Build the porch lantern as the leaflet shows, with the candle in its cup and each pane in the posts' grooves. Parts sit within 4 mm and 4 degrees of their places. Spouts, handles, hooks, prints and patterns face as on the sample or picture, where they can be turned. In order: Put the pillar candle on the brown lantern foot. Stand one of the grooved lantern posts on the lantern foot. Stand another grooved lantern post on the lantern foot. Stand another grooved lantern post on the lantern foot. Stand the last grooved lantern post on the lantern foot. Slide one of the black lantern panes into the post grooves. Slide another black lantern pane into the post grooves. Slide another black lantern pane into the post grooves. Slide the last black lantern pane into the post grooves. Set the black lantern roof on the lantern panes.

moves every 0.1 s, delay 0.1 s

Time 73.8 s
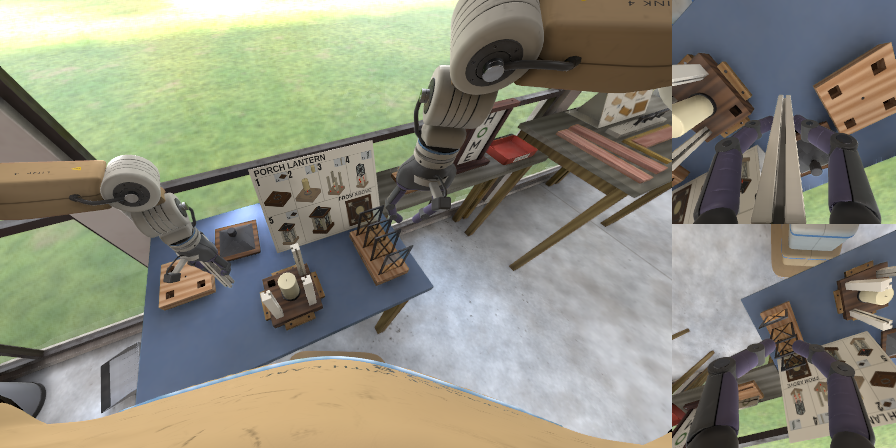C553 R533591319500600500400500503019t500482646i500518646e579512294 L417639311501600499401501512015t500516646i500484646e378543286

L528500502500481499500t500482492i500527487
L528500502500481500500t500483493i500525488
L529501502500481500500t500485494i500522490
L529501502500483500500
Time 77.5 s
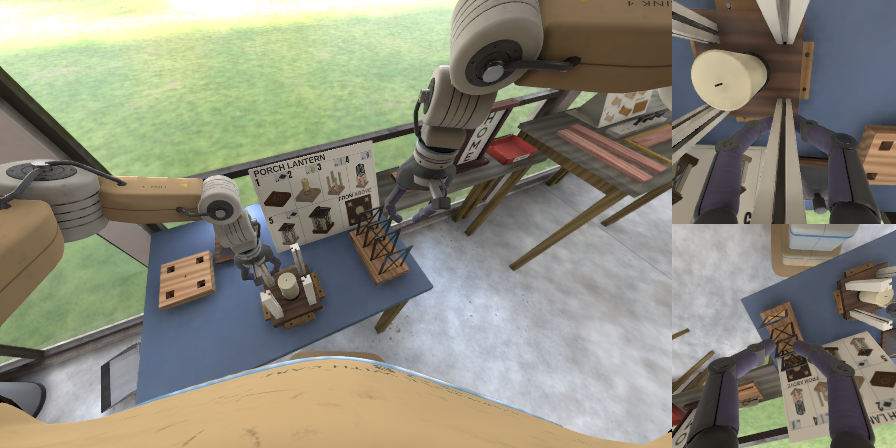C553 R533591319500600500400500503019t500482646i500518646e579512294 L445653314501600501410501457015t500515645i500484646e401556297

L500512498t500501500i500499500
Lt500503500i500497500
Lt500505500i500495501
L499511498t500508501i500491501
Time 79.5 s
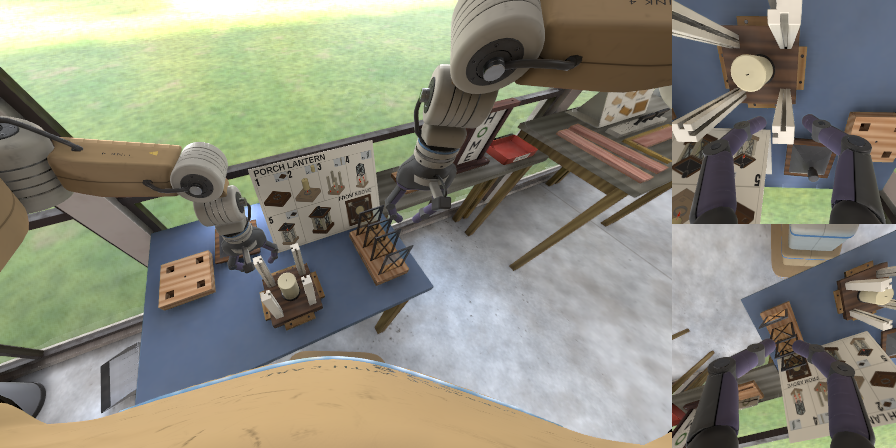C553 R533591318500600500400500503019t500482646i500518646e579512294 L444630314502600501410502457042t500530646i500471647e398537299

L485458499501501501500e491461493
L471466499502503502500e480465486
L458474500503504502500e472473480
L450480500504505503500
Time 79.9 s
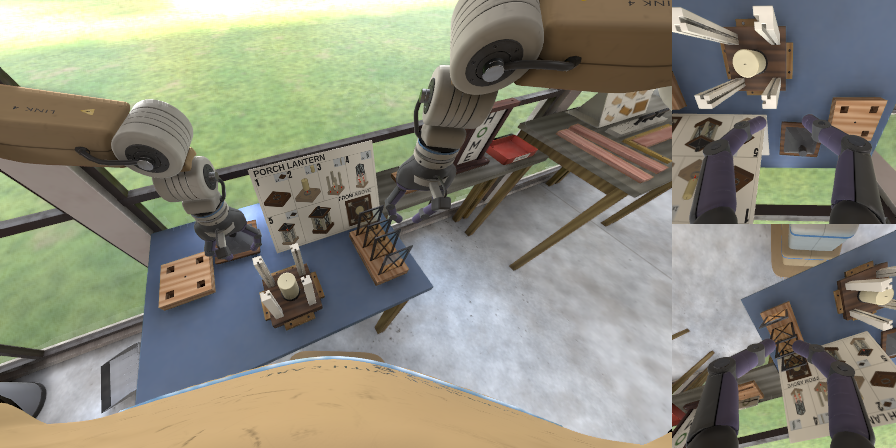C553 R533591318500600500400500503019t500482646i500518646e578512294 L436616314500600504408502460042t500530646i500471647e393525295

L447484500504505503500
L447484500505505503500
L447484500505505503500
L448485501505505503500
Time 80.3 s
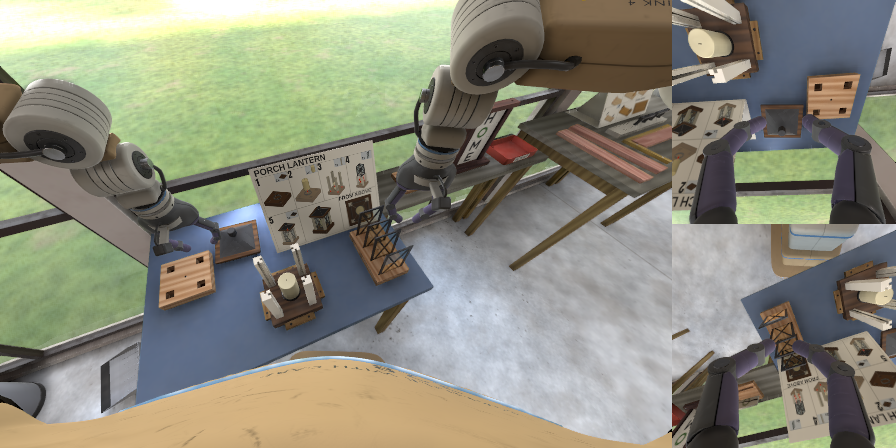C553 R533591318500600500400500503019t500482646i500518646e579512294 L414610315497599511406501467042t500530646i500471647e377520283

L453487500504504503500
L461488500503503502500e482501474
L475491500
L486494500
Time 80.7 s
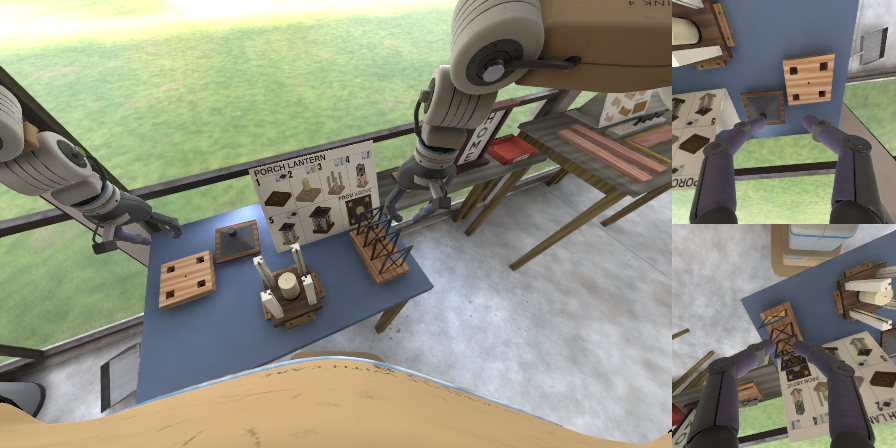C553 R533591319500600500400500503019t500482646i500518646e579513295 L395605316496599516404501472042t500530646i500471647e365522268

L495497499
L499498499
hold
hold
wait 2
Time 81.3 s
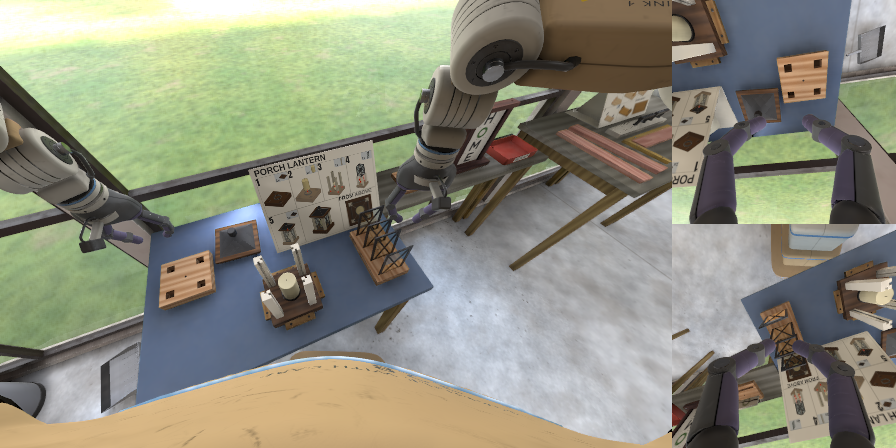C553 R533591319500600500400500503019t500482646i500518646e579512294 L392605316496599516404500472042t500530646i500471647e363522266

L503498499
hold
hold
hold
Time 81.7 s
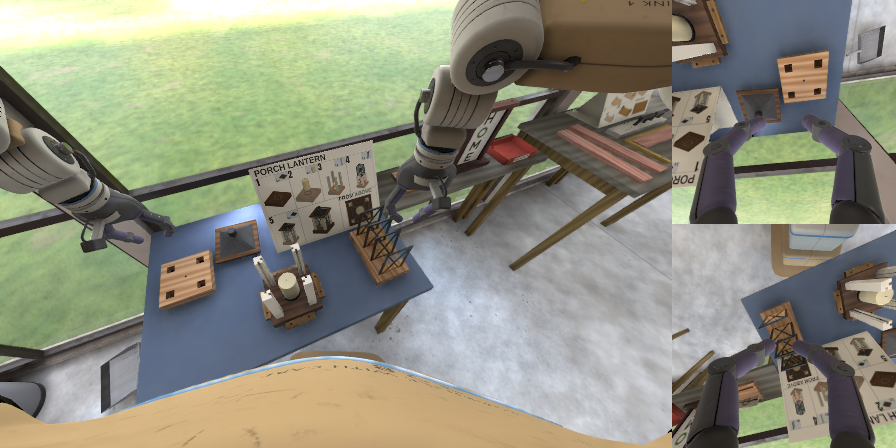C553 R533591319500600500400500503019t500482646i500518646e579512294 L393604316496599516404500472042t500530646i500471647e363522266

hold
B499501507
B497503520
B496506535
B494508548
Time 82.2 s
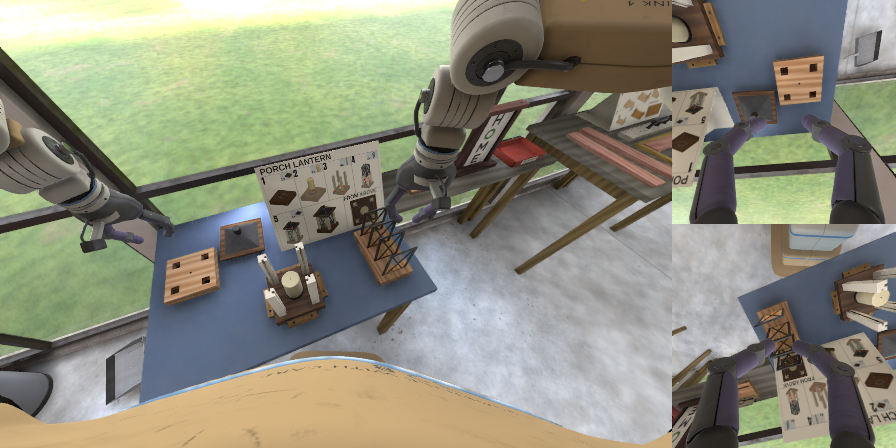C553 R533591318500600500400500503019t500482646i500518646e580512293 L393604316495599516404500472042t500530646i500471647e363522267

B492510559
B491512568
B490512574
B490512575
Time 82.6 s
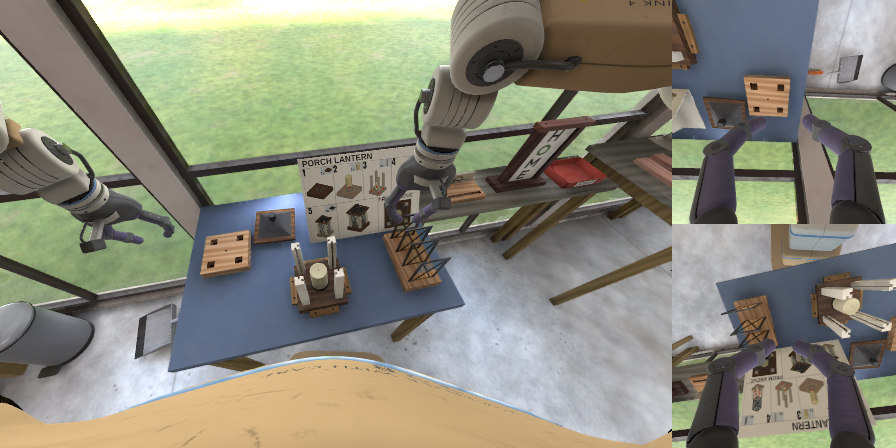C553 R533591318500600500400500503019t500482646i500518646e582512292 L393604316496599516404500472042t500530646i500471647e365522270

B490512574
B490512570
B491511564
B493509555
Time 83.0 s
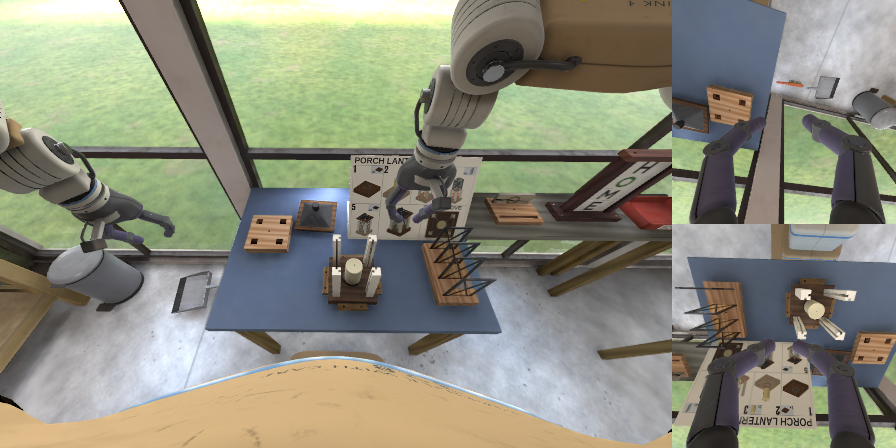C553 R533591319500600500400500503019t500482646i500518646e582512293 L393604316496599516404500472042t500530646i500471647e365522270

B495507541
B496505528
hold
hold
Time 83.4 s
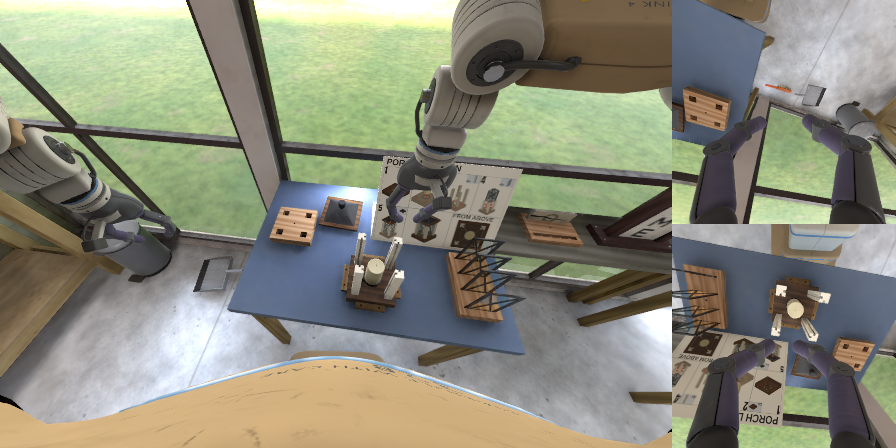C553 R534591319500600500400500503019t500482646i500518646e580513295 L393605316496599516404501472042t500530646i500471647e364522267

hold
hold
hold
R508503498500499500500e505500499
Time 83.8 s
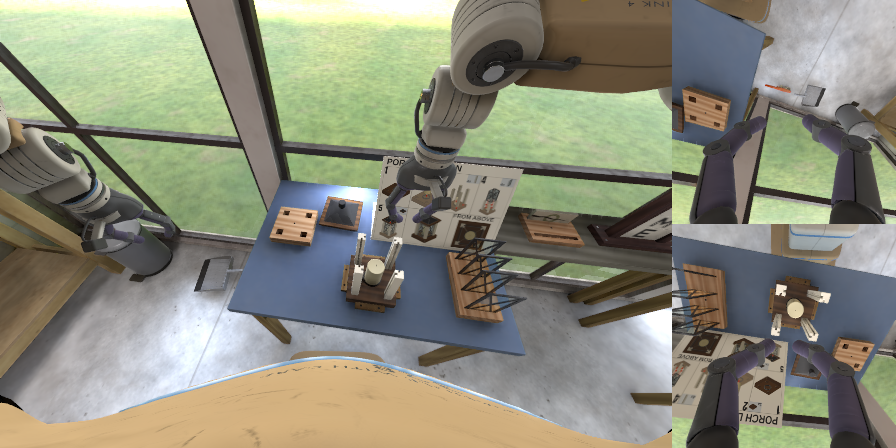C553 R533591319500600500400500503019t500482646i500518646e579513294 L393604316496599516404500472042t500530646i500471647e363522266

R519508499500497500500e513497496
R528513500500492500500e519494493
R533516500500486500500e520493492
R533516499500482500500e520495492
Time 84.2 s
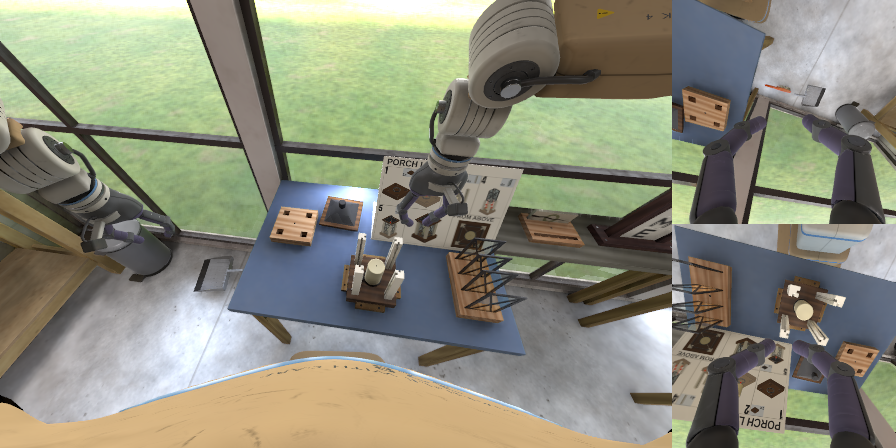C553 R543597319501600500400501492019t500482646i500518646e586510292 L393604316496599516404500472042t500530646i500471647e363522266

R531515499500481501500e519500493
R529514499500481501500
R529514500501481500500
R529514500501481500500
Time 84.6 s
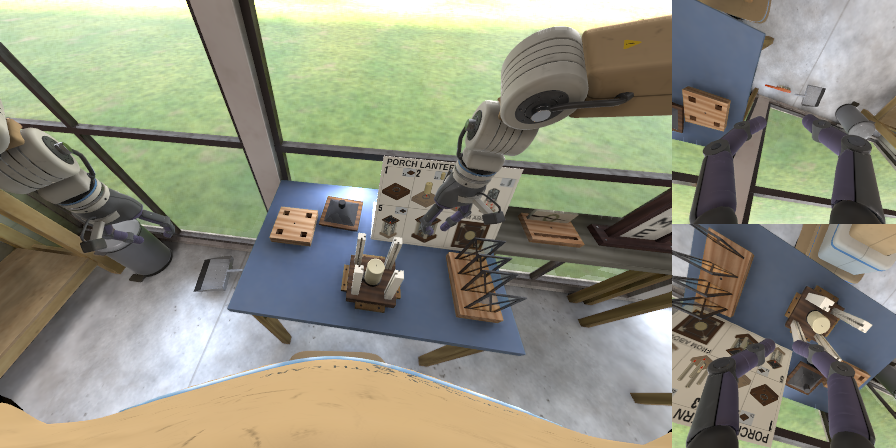C553 R555603319500600500407500464019t500482646i500518646e595511289 L393604316496599516404500472042t500530646i500471647e363522266

R529514499500481500500
R529514499500481500500
R530514500500480500500
R530514500501480499500
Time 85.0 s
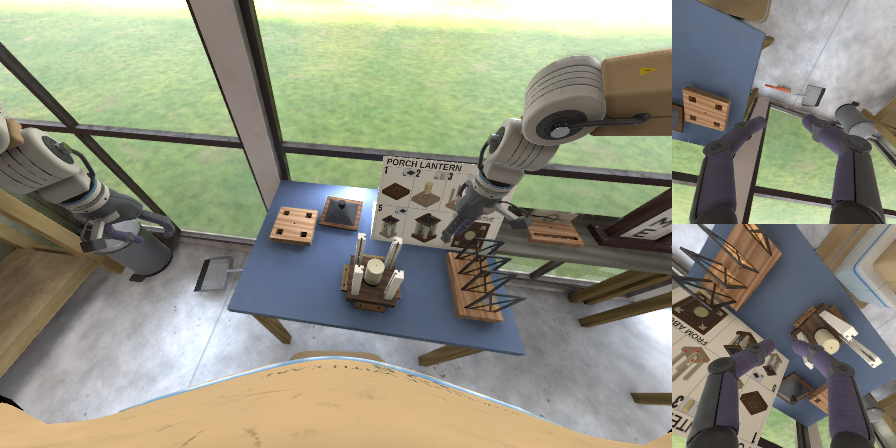C553 R566609319500600500418499443019t500482646i500518646e601514287 L393604316496599516404500472042t500530646i500471647e363522266

R529514500501480500500e517514494
R528514500500481500500e517518494
R530514499500481500500
R529514500501481500500
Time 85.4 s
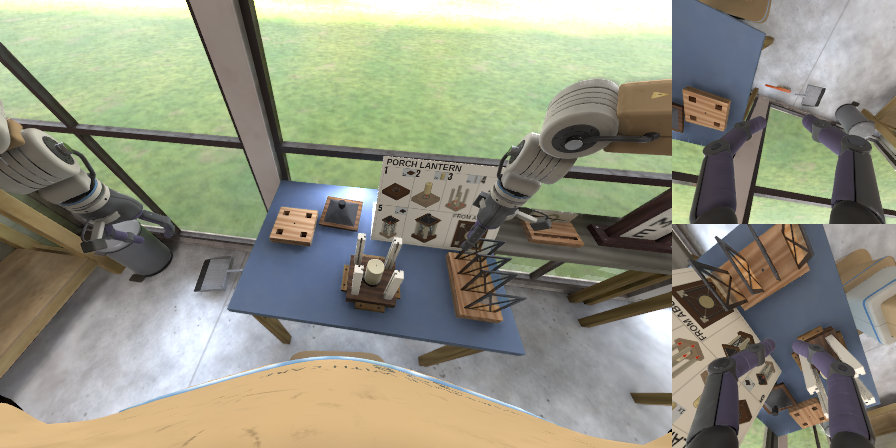C553 R578616320500600500438499422019t500482646i500518646e608519284 L393604316496599516404500472042t500530646i500471647e363522266

R529514500501480500500e513513493 L501498499
R529514499500480499500e512516494
R529514499500481499500e512515493
R529515500500481500500e511516493
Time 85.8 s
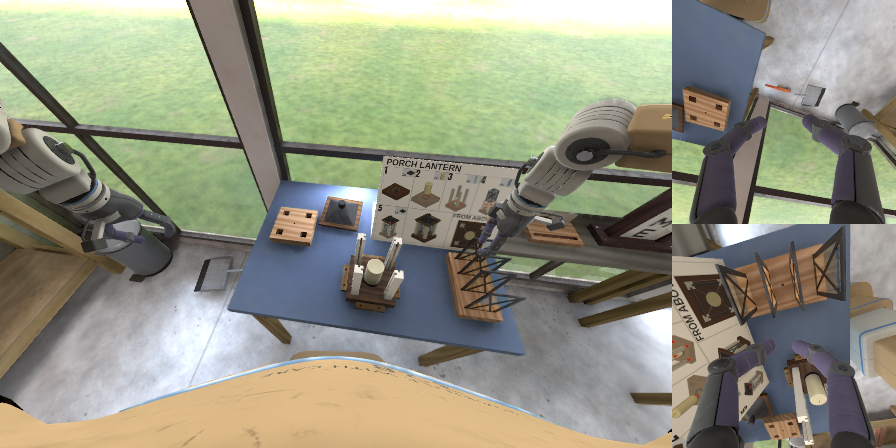C553 R590622320500600500462500407019t500482646i500518646e614525280 L393605316496599516404500472042t500530646i500471647e363522266

R530515500501482500500
R528513500501487500500
R524511500500492500500
R516507499
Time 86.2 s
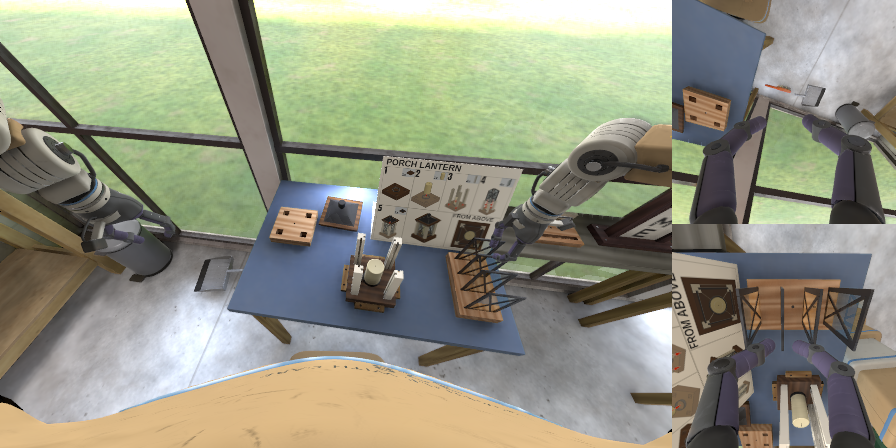C553 R602629321499600500483500401019t500482646i500518646e618530277 L393604316495599516404500472042t500530646i500471647e363522266

R509504499
R504501499501500499500
R501499499
hold
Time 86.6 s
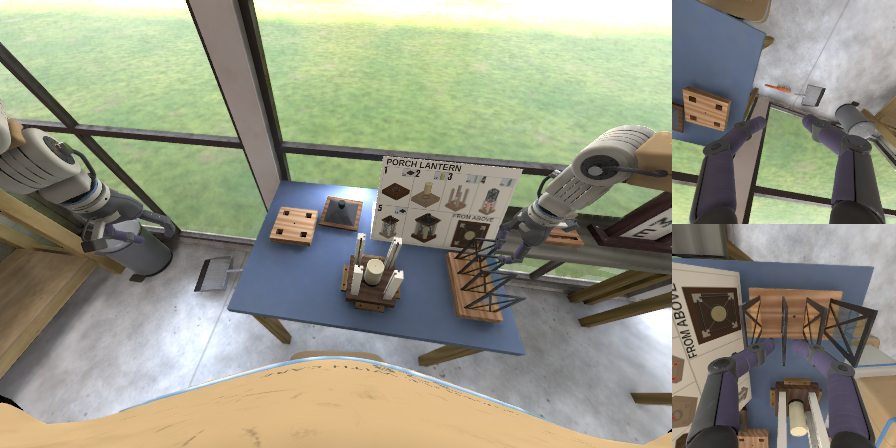C553 R606631321500600500485500401019t500482646i500518646e619532276 L393604316495599516404500472042t500530646i500471647e363522266

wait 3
R499499499
R498498499
R498498499
hold
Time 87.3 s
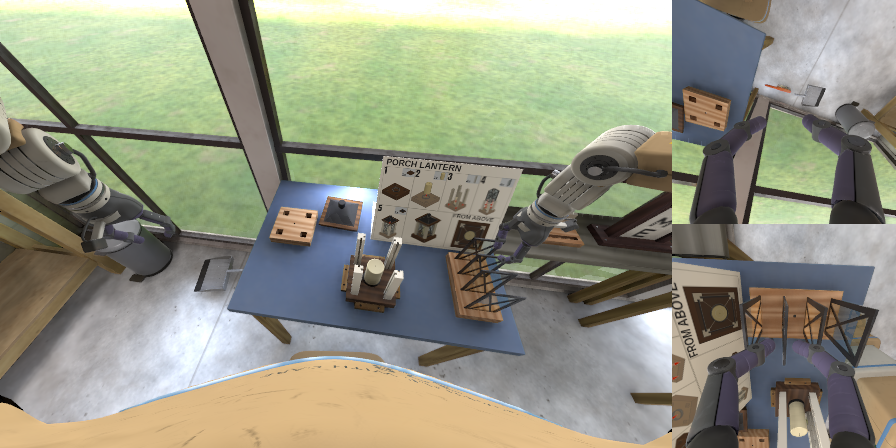C553 R605630321500600500485500401019t500482646i500518646e619532276 L393604316495599516404500472042t500530646i500471647e363522266

hold
R501505498
R501511498
R501514499
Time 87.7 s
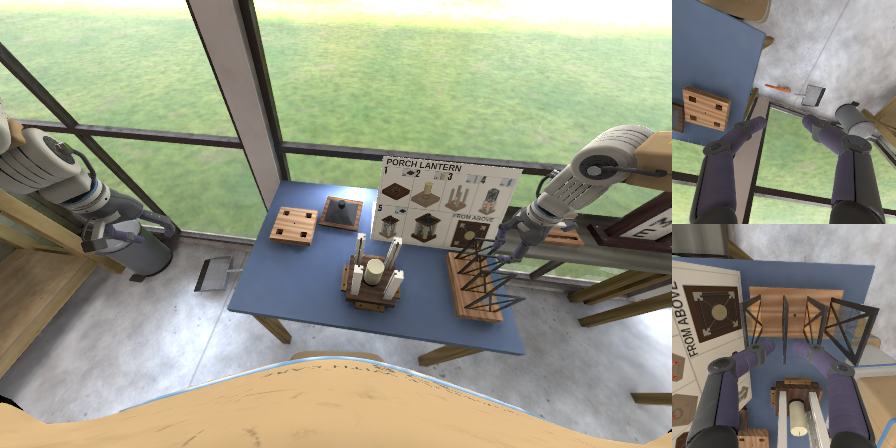C553 R605631321500600500485500401019t500482646i500518646e619532276 L393604316495599516404500472042t500530646i500471647e363522266

R500514499t500505500i500495500
R500512499
R500509499
R500504499t500505500i500495500
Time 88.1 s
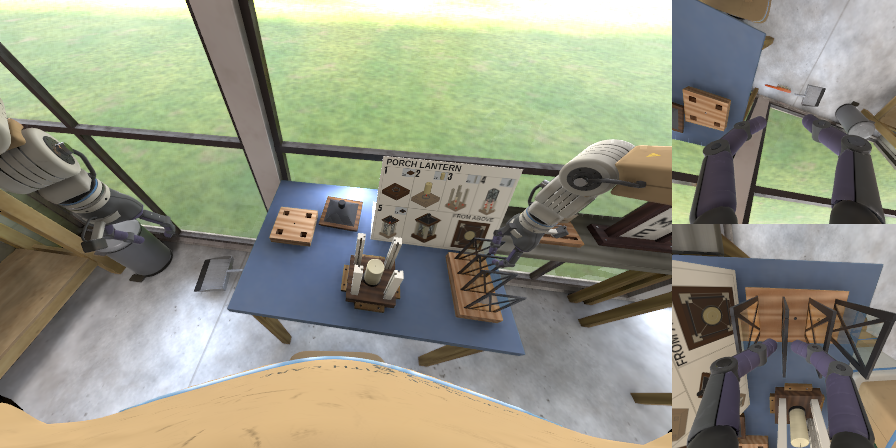C553 R605637321500600500485500401013t500485646i500515647e618536278 L393604316495599516404500472042t500530646i500471647e363522266

Ri500495500
Rt500505500i500495500
Rt500505500i500495500
Rt500505500i500495500
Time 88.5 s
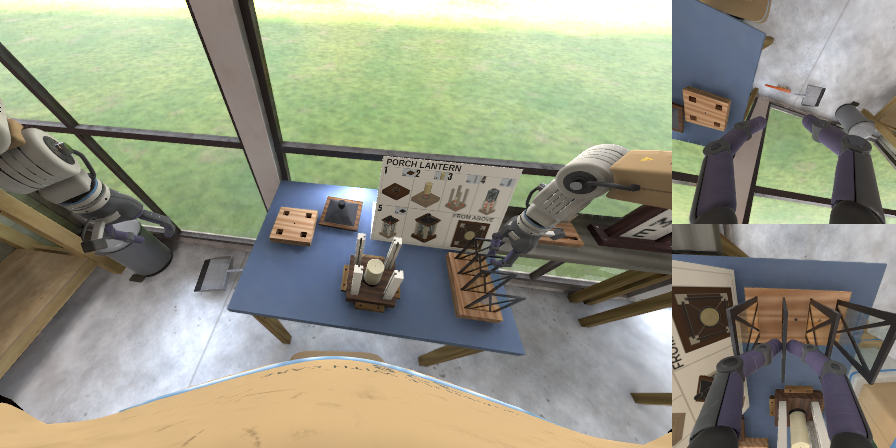C553 R605639321500600500485500401003t500490646i500510647e618537278 L393604316495599516404500472042t500530646i500471647e363522266

Rt500503498i500494497
R500498499t500508495i500485492
R500491499t500514492i500477487
R500482499t500515492
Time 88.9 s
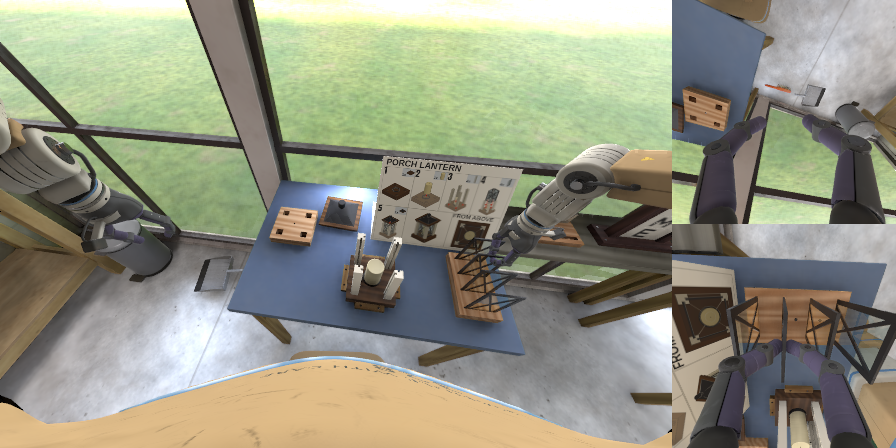C553 R605638321500600500485500401000t500492646i500507646e618536278 L393604316495599516404500472042t500530646i500471647e363522266

R499476498i500478488
R498471498
R490465499
R481460500
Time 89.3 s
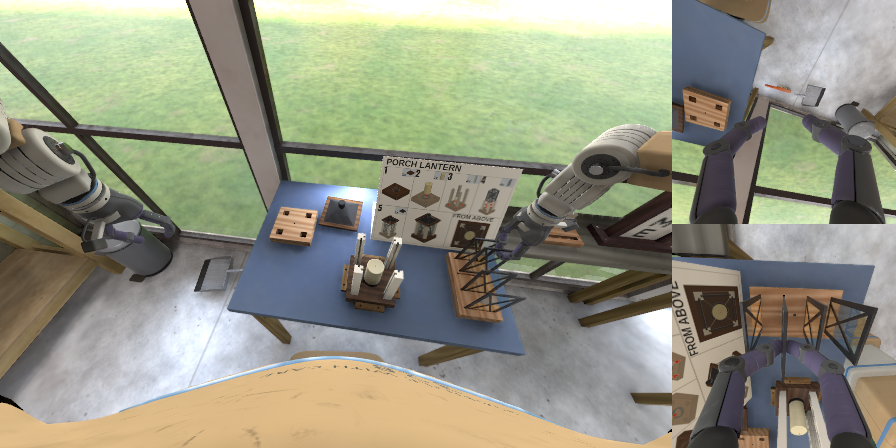C553 R603626321500600501485501401000t500492645i500507646e619530276 L393604316495599516404500472042t500530646i500471647e363522266

R470461500499499500500
R461464500
R455469500498500500500
R452473500e474480518
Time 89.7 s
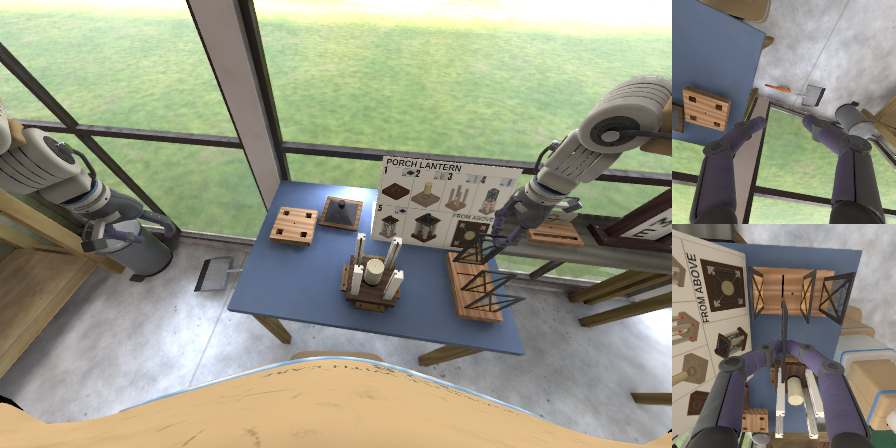C553 R591613322500600500486500401000t500492645i500507646e617524277 L393604316495599516404500472042t500530646i500471647e363522266

R452477499e472480517
R452478498499500501500e469480516
R452479495e468480514
R452479493499500501500e469482512
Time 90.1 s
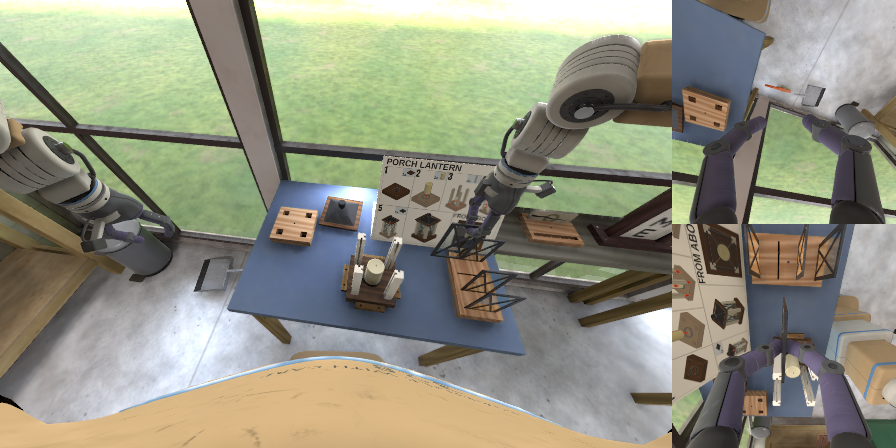C553 R568602321500600499485499401000t500492645i500507646e603513285 L393604316495599516404500472042t500530646i500471647e363522266

R452479489e469485511
R453479487499500501500e468482507
R453479484e467481505
R454479482499500500500
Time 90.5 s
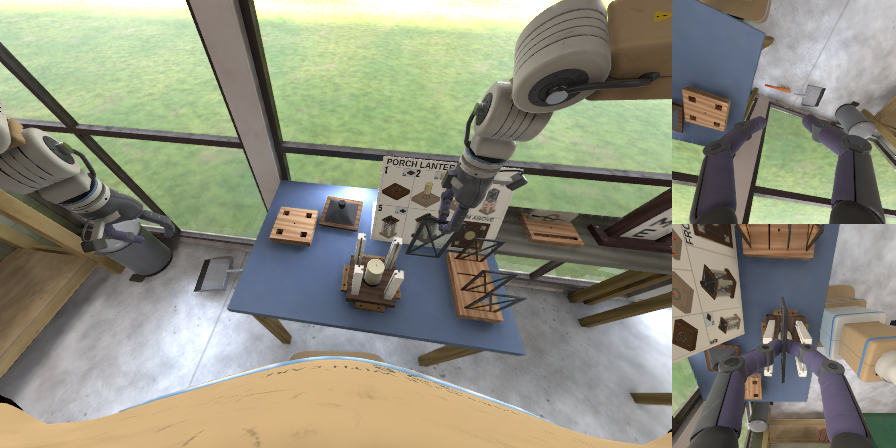C553 R550595318500600498485498401000t500492645i500507646e593507288 L393604316495599516404500472042t500530646i500471647e363522266

R454480480
R455484480499500501500
R460490482
R468496485499500501500
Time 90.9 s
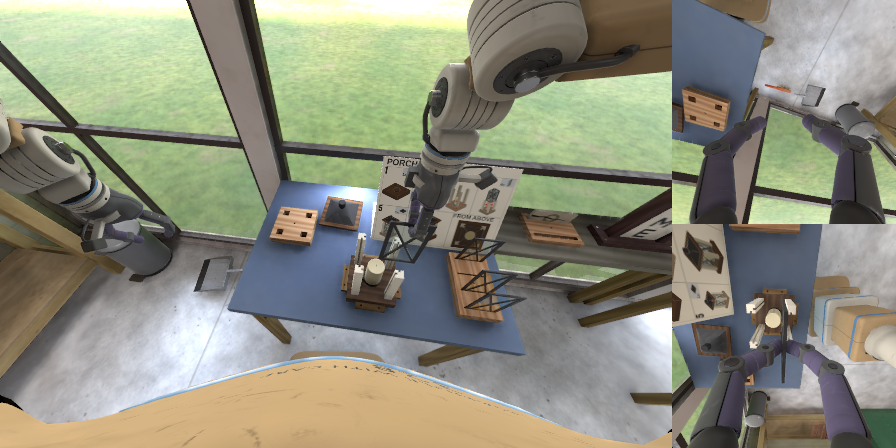C553 R531588310500600497485497401000t500492645i500507646e580502289 L393604316496599516404500472042t500530646i500471647e363522266

R479503490
R490507494
R497507497
R500505498
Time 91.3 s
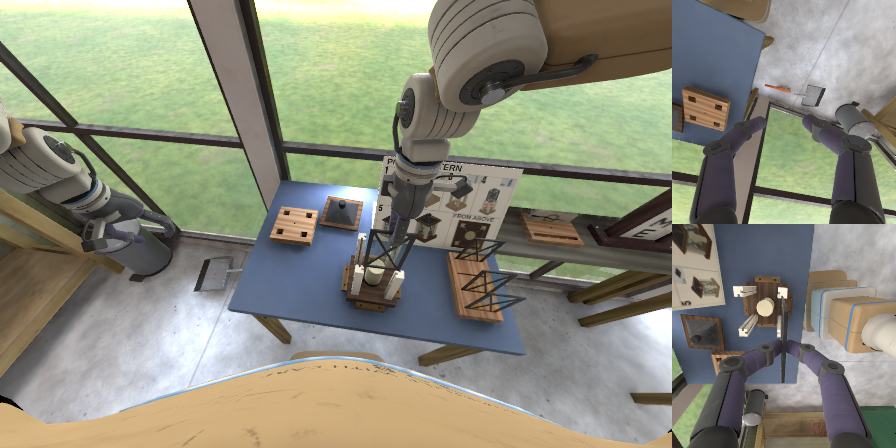C553 R523590307500600496485496401000t500492645i500507646e573503291 L393604316496599516404500472042t500530646i500471647e364522266

R501503498
hold
R501499499
hold
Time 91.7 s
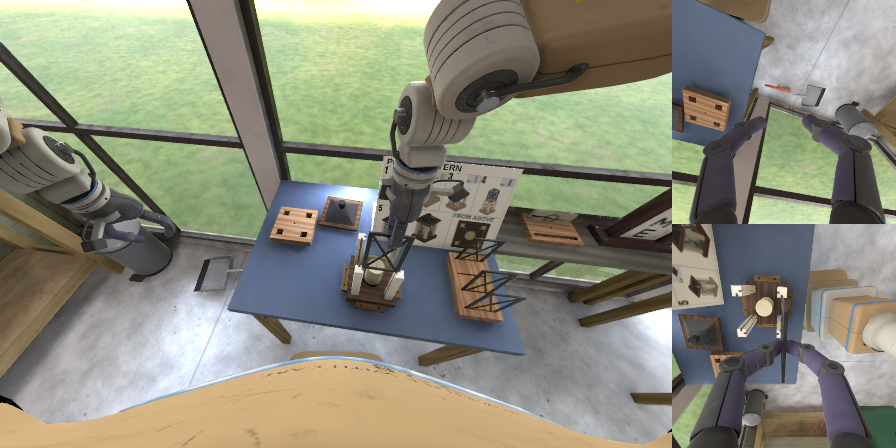C553 R523591307499600496486496401000t500492645i500507646e572504292 L393604316496599516404500472042t500530646i500471647e363522266

hold
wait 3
R503499498
hold
hold
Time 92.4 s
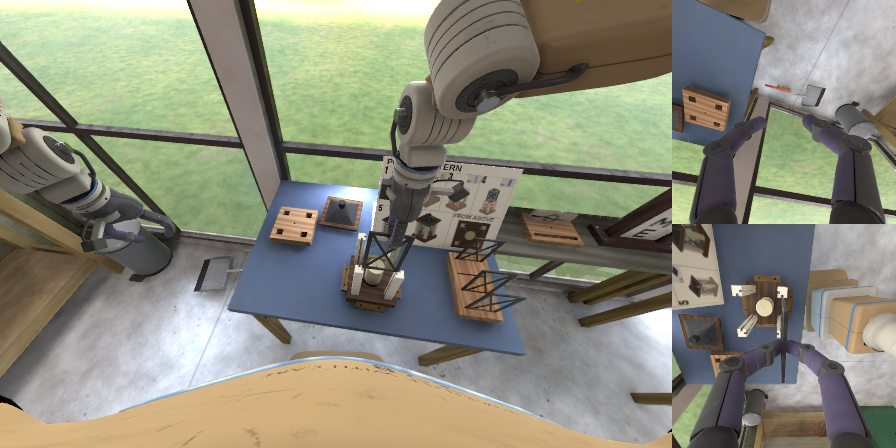C553 R523591307499600496485496401000t500492645i500507646e573504292 L393604316496599516404500472042t500530646i500471647e364522266

hold
R501501499
R500504499
R500507499
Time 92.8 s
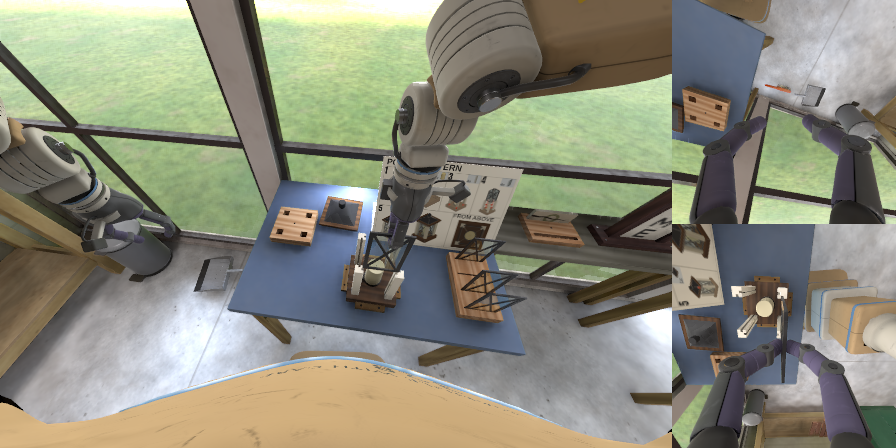C553 R523591307499600496485496401000t500492645i500507646e573504292 L393604316496599516404500472042t500530646i500471647e363522266

R501507499
R502506498
R501505498
hold
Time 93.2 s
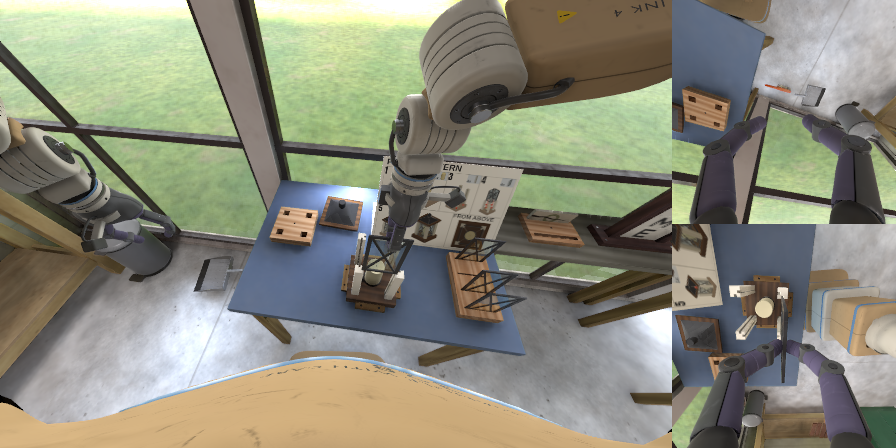C553 R523595307499600496486496401000t500492645i500507646e572506293 L393604316496599516404500472042t500530646i500471647e364522266

hold
hold
R502508498
R502518498
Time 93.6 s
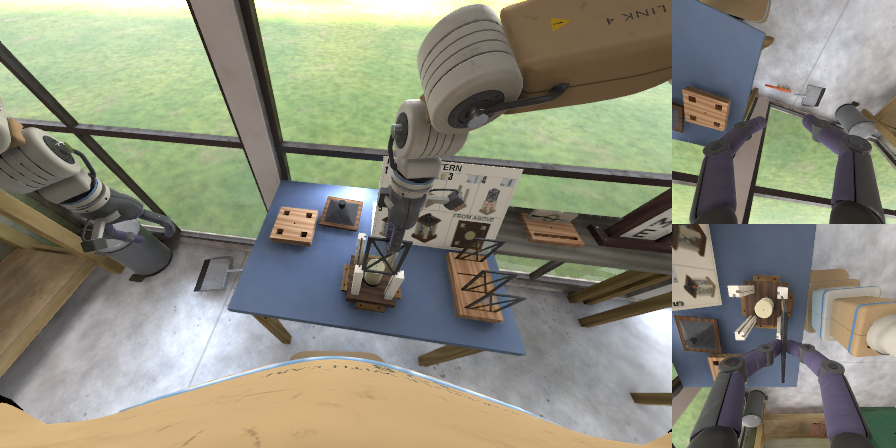C553 R523596307499600496485496401000t500492645i500507646e572507293 L393604316496599516404500472042t500530646i500471647e363522266

R502527498e496516507
R501533499e494520508
R501540499e494526509
R501546498e492531509
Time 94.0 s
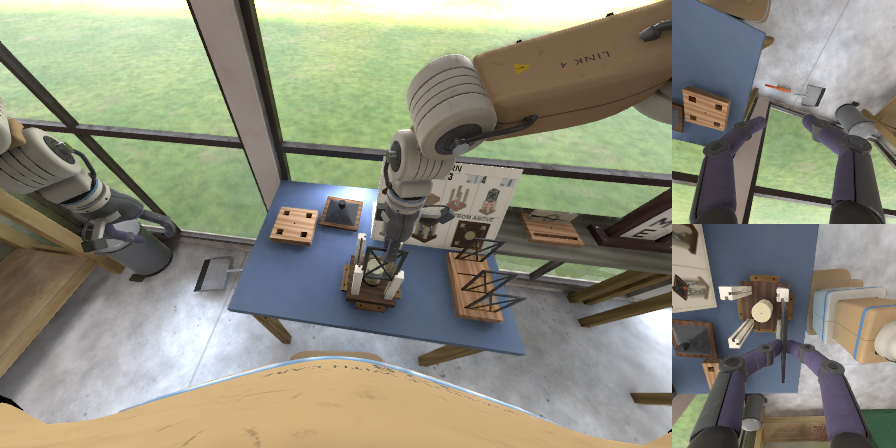C553 R523607307499600496485496401000t500492645i500507646e571513296 L393605316496599516404500472042t500530646i500471647e363522266

R501545498
R501541498
R501532498
R501521499
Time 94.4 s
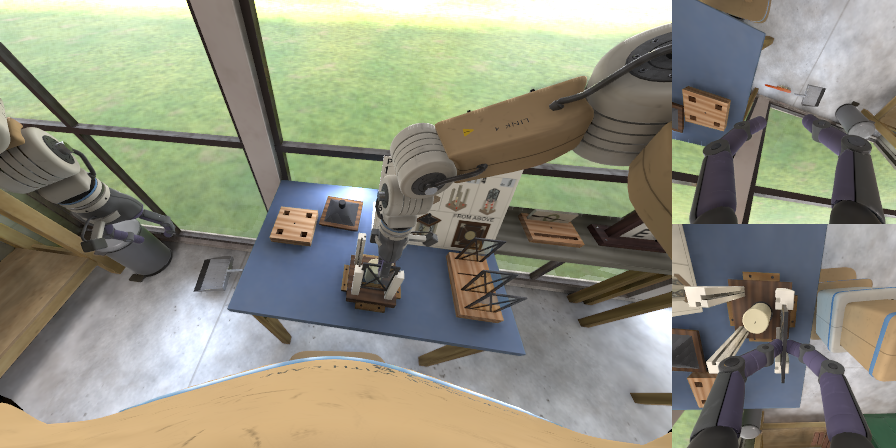C553 R523626306500600496486496401000t500492645i500507646e568526299 L393604316496599516404500472042t500530646i500471647e363522266

R502513499
R501509499t500511495i500483492
Rt500504499i500494498
Rt500499500i500501500
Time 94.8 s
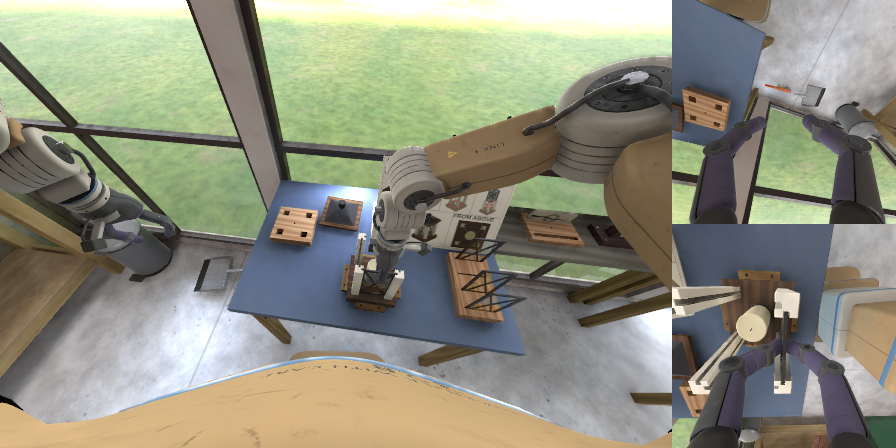C553 R523633306499600496486496401000t500492645i500507646e567531300 L393604316496599516404500472042t500530646i500471647e363522266

Rt500497500i500503500
Rt500495500i500505500
R501500498t500490500i500510500
hold
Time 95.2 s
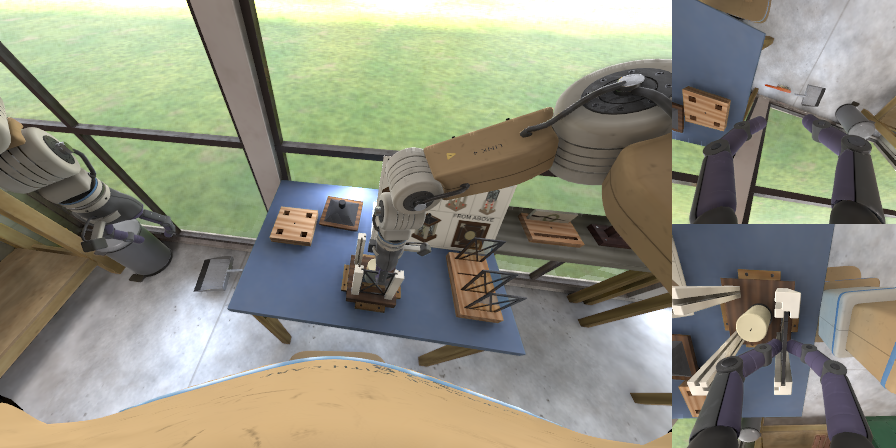C553 R523633307499600496486496401004t500489645i500510646e567532300 L393604316496599516404500472042t500530646i500471647e364522266

Rt500495500i500506500
hold
hold
R501491499
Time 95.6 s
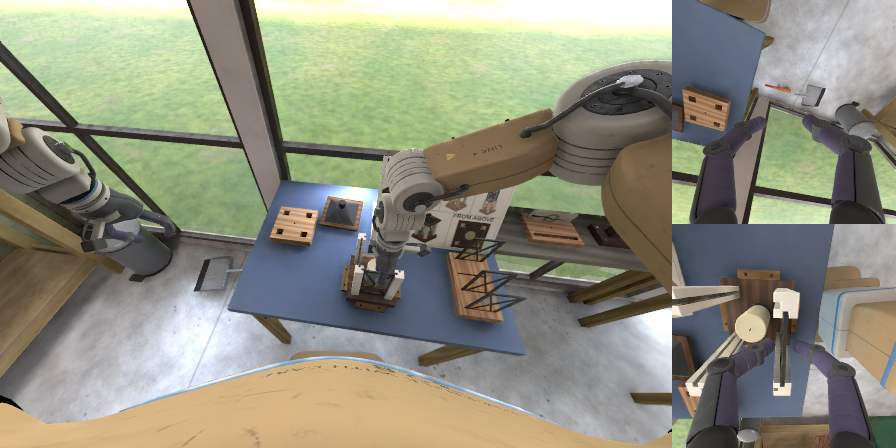C553 R523633306499600496486496401020t500481645i500518646e567532300 L393604316496599516404500472042t500530646i500471647e363522266

R501482499
R502477499
R506476499
R518480499
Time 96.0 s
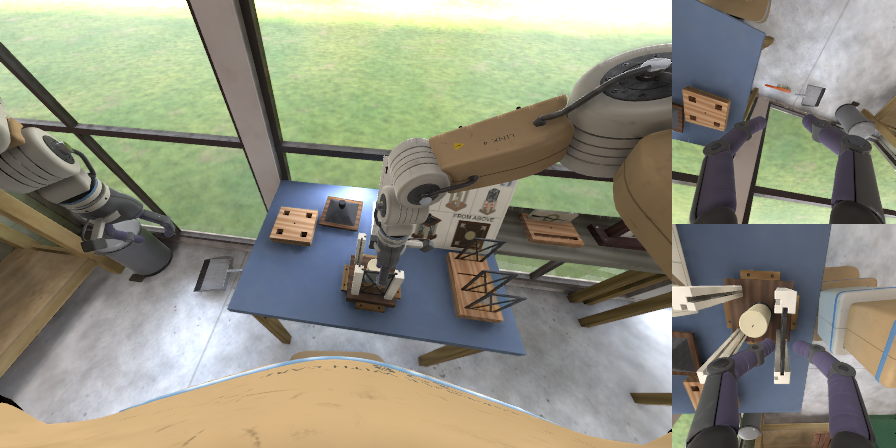C553 R523627306499600496485496401020t500481646i500518646e569526299 L393604316496599516404500472042t500530646i500471647e364522266

R531484499
R544490500501500500500
R552494500e544490489
R555498500
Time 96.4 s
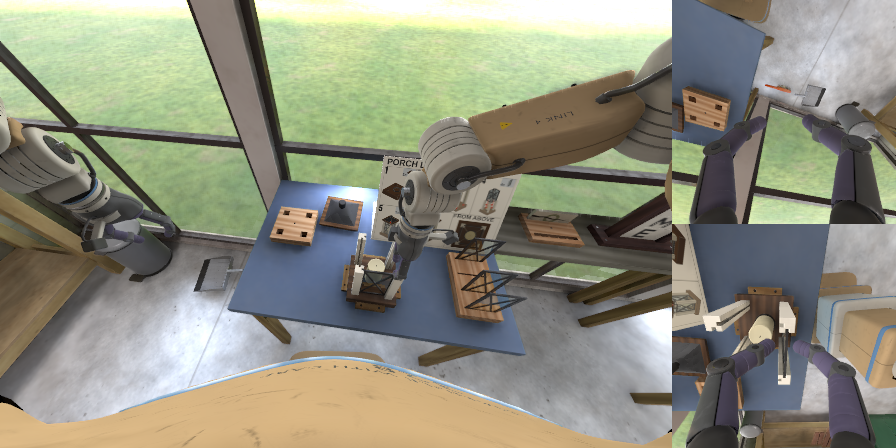C553 R534621307499600497485497401020t500481646i500518646e580522297 L393604316496599516404500472042t500530646i500471647e364522266

R555499500
R555501500501500499500
R554502500
R554503500e540509477
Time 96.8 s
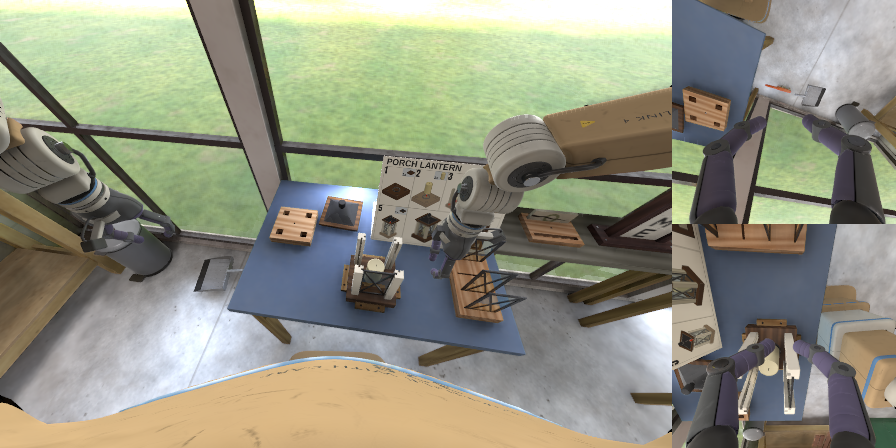C553 R557621307499600498485498401020t500481646i500518646e599521290 L393604316496599516404500472042t500530646i500471647e363522266

R555505500e539512475
R554506500501500500500e536515473
R554506501e531512473
R553509500501500499500e526512475
